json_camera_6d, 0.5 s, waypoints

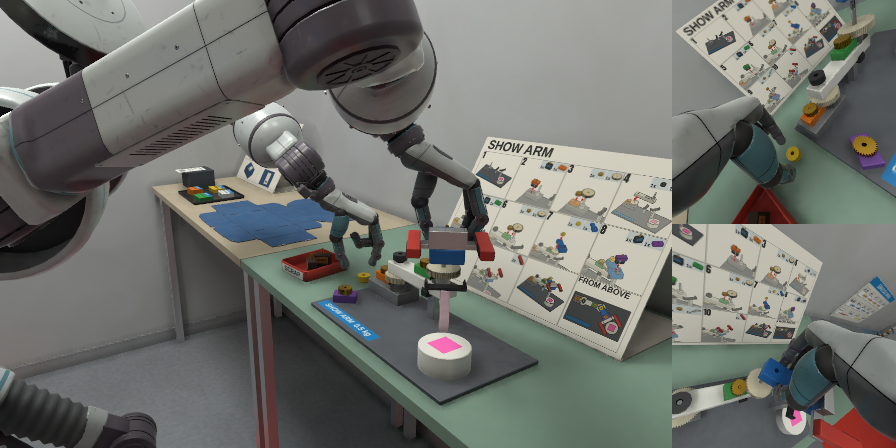R 192 19 911, 0 97 24, 99 3 -16, 29, tips 22 33 153, 31 83 154, 5 83 154. L 51 81 1189, 5 96 28, -99 8 -8, 24, tips 21 -27 153, 22 -90 154, 9 -54 93. Base. Camera 458, -2 -96 -28
{"right": {"position": [0.192, 0.019, 0.911], "rotation": [0.160, -0.235, 0.959, 0.987, 0.035, -0.156], "gripper": 0.029, "thumb": [0.022, 0.033, 0.153], "index": [0.031, 0.083, 0.154], "middle": [0.005, 0.083, 0.154]}, "left": {"position": [0.051, 0.081, 1.189], "rotation": [0.097, 0.271, -0.958, -0.994, 0.079, -0.078], "gripper": 0.024, "thumb": [0.021, -0.027, 0.153], "index": [0.022, -0.090, 0.154], "middle": [0.009, -0.054, 0.093]}, "base": [0.000, 0.000, 0.000]}

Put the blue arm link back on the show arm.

{"right": {"position": [0.192, 0.030, 0.914], "rotation": [0.160, -0.235, 0.959, 0.987, 0.032, -0.157], "gripper": 0.015, "thumb": [0.025, 0.071, 0.139], "index": [0.030, 0.058, 0.146], "middle": [0.006, 0.069, 0.148]}, "left": {"position": [0.052, 0.080, 1.189], "rotation": [0.109, 0.267, -0.957, -0.993, 0.081, -0.090], "gripper": 0.025, "thumb": [0.022, -0.027, 0.153], "index": [0.022, -0.089, 0.155], "middle": [0.009, -0.054, 0.093]}, "base": [0.000, 0.000, 0.000]}
